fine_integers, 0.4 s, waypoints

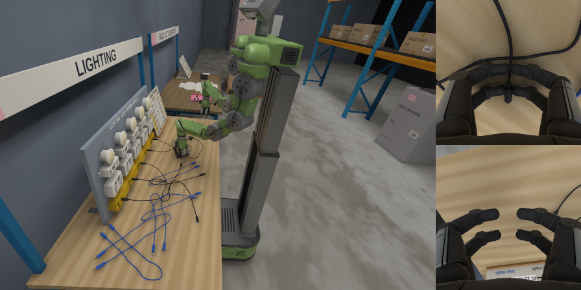R 271 -485 918, 0 0 -100, 18 98 0, 22, tips 18 -19 131, 18 19 131, -18 19 131, -18 -20 131. L 410 -94 777, 1 0 -100, -69 73 -1, 0, tips 18 9 130, 18 -5 130, -18 -12 130, -18 13 130. Base. Camera 249 1067 1636, -6 -84 -54, -100 1 10
27118,-48527,91835,2813,31275,52,2244,1839,-1920,13081,1842,1925,13070,-1842,1888,13086,-1842,-1961,13069,40952,-9408,77699,-11597,29154,-88,0,1845,903,13014,1842,-549,13022,-1842,-1161,12993,-1842,1293,12950,0,0,0

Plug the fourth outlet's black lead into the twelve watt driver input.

27130,-48516,91846,2812,31273,39,2234,1839,-1951,13060,1842,1944,13071,-1842,1950,13081,-1842,-1949,13085,40936,-9372,78354,-11582,29154,-30,0,1845,-567,11955,1842,1602,11328,-1842,964,11501,-1842,-894,11563,5,6,-4
